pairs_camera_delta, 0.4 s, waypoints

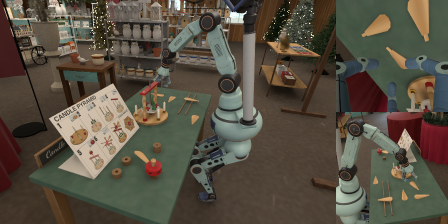R -63 -209 1440, -28 79 54, 21 60 -77, 54, tips 0 -35 136, 31 17 137, -30 18 136. Base. Camera 624, 2 -88 -47

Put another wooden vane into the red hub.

position x=+4 y=+44 z=+127 rotation rx=-6.4 ry=+10.2 rz=-11.5 grip=+1 thumb thumb_x=+0 thumb_y=+0 thumb_z=+0 index index_x=+1 index_y=+1 index_z=+1 middle middle_x=+0 middle_y=+0 middle_z=+0
